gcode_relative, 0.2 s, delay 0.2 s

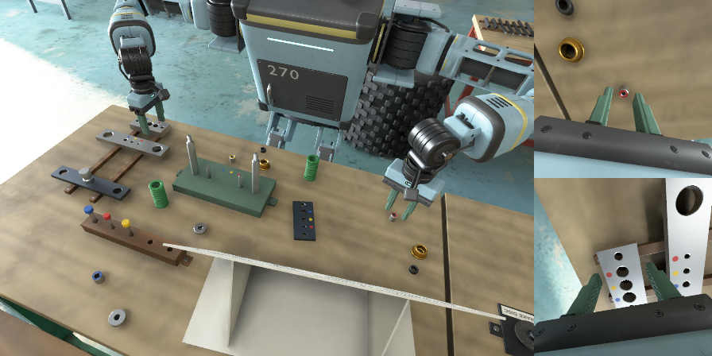R 286 -414 35, 0 0 -100, 100 0 0, 68. L 364 338 46, 1 1 -100, -38 -93 -1, 32. Base. Camera 923 186 617, -67 -22 -71, -35 94 4

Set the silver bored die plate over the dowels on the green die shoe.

T1 G91 G1 X0.0 Y0.0 Z0.0 A0.0 B0.0 C0.0 S42.1
